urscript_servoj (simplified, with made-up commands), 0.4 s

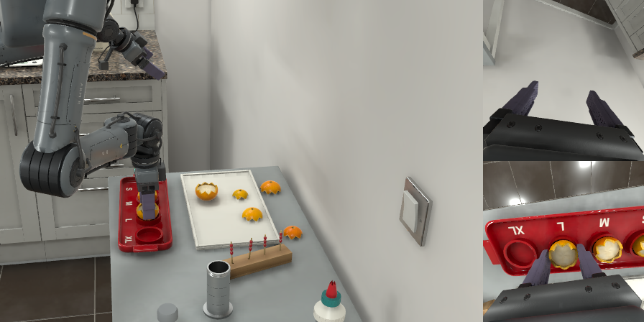R joints -22 20 -44 113 19 -83 42, 194 -94 39, 0 0 -100, 23 97 0, 52. L joints -37 9 8 138 2 -55 -7, 375 342 248, 73 18 -66, 2 96 28, 94. Torso joints 667. Base. Camera -244 -1402 854, 42 79 -45, 89 -46 3
right: servoj([-0.3810, 0.3420, -0.7746, 1.9667, 0.3317, -1.4517, 0.7315])
right: rq_move(114)
left: servoj([-0.6424, 0.1496, 0.1410, 2.4077, 0.0427, -0.9594, -0.1239])
left: rq_move(0)
set_torso([0.667])
set_base([0.000, 0.000, 0.0000])

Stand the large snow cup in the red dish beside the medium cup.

right: servoj([-0.3831, 0.3361, -0.7699, 1.9538, 0.3289, -1.4402, 0.7283])
right: rq_move(72)
